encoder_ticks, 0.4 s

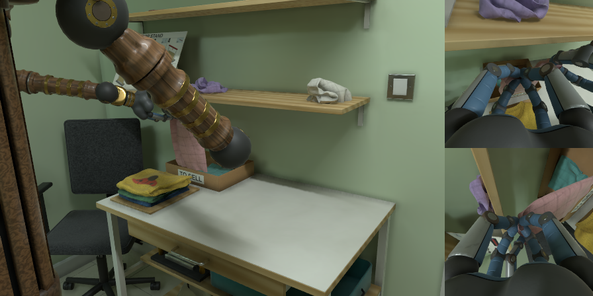R joints 21 43 -81 109 -8 -68 -70, 755 162 351, 86 34 -38, -51 67 -55, 7, tips 0 -12 173, 13 1 174, 1 14 176, -11 -2 173. L joints 75 74 -113 121 0 -31 -144, 752 252 330, 86 -34 -38, 7 -66 75, 4, tips 0 13 174, 11 4 173, -2 -10 173, -14 2 175. Torso joints 452. Base. Camera -358 -874 617, 76 59 -28, 61 -79 -4
2290,2541,1122,3293,1952,1273,1249,7,0,-12,173,13,1,174,1,14,176,-11,-2,173,2901,2889,764,3429,2053,1691,410,4,0,13,174,11,4,173,-2,-10,173,-14,2,175,452,0,0,2048

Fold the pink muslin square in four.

2272,2569,1160,3348,2029,1184,1230,0,0,1,165,-11,0,158,0,-11,157,11,0,158,2895,2978,780,3484,2151,1658,427,0,0,-1,165,-10,0,158,0,10,158,11,0,158,452,0,0,2048
